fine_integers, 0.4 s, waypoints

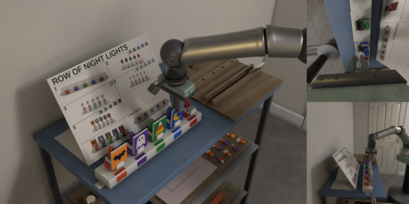R 695 132 996, -4 -18 -98, 90 -43 5, 14. Base. Camera 493 1015 1703, 24 -76 -61, -95 -30 0
69524,13208,99591,25439,15887,-1962,1386,0,0,0

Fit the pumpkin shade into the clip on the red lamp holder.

68522,11849,102956,26489,13489,-990,1386,8,1,0
